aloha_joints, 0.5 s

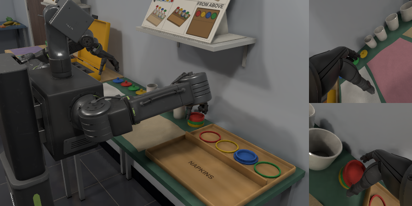R joints 100 15 -113 81 65 -58 78, 627 -19 48, 0 0 -100, 100 1 0, 81, tips 13 -11 103, 20 89 104, 5 90 105, -9 34 55, -18 33 50. L joints 134 98 -111 124 81 -79 27, 415 405 182, 0 0 -100, -100 0 0, 81, tips 13 10 103, 18 -89 104, 3 -90 105, -11 -90 102, -24 -88 86. Torso joints 607. Base. Camera -224 -891 645, 53 74 -41, 81 -58 0
[2.343, 1.713, -1.945, 2.159, 1.415, -1.374, 0.464, 1.00, 0.013, 0.010, 0.103, 0.018, -0.089, 0.104, 0.003, -0.090, 0.105, -0.011, -0.090, 0.102, -0.024, -0.088, 0.086, 1.747, 0.269, -1.969, 1.417, 1.131, -1.020, 1.359, 1.00, 0.013, -0.011, 0.103, 0.020, 0.089, 0.104, 0.005, 0.090, 0.105, -0.009, 0.034, 0.055, -0.018, 0.033, 0.050, 0.607, 0.000, 0.000, 0.000]

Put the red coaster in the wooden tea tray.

[2.343, 1.713, -1.945, 2.159, 1.415, -1.374, 0.464, 1.00, 0.013, 0.010, 0.103, 0.018, -0.089, 0.104, 0.003, -0.090, 0.105, -0.011, -0.090, 0.102, -0.024, -0.088, 0.086, 1.742, 0.268, -1.970, 1.417, 1.124, -1.017, 1.364, 0.97, 0.013, -0.001, 0.104, 0.020, 0.084, 0.105, 0.005, 0.085, 0.105, -0.009, 0.034, 0.055, -0.018, 0.033, 0.050, 0.607, 0.000, 0.000, 0.000]
